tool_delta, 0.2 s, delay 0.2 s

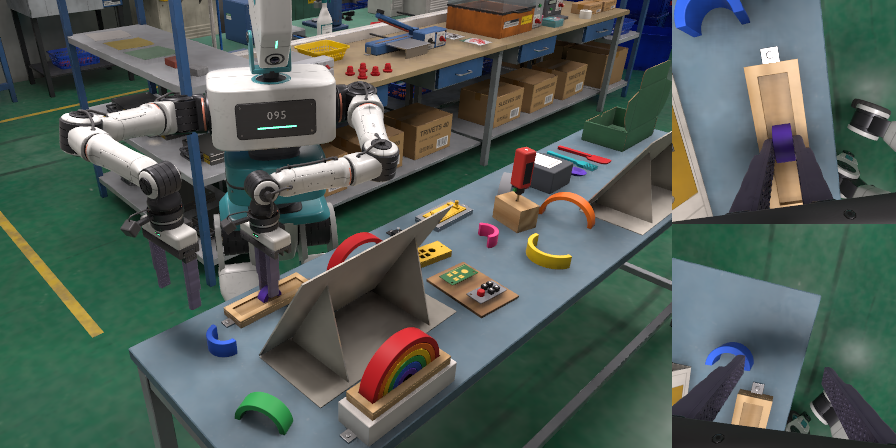R -330 749 1012, 0 100 0, -73 0 68, 100. L -157 823 1126, 0 100 0, -66 0 75, 24. Base. Camera 865, 0 50 87, 100 0 0

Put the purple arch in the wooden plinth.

L500500503500500500538 B500500500
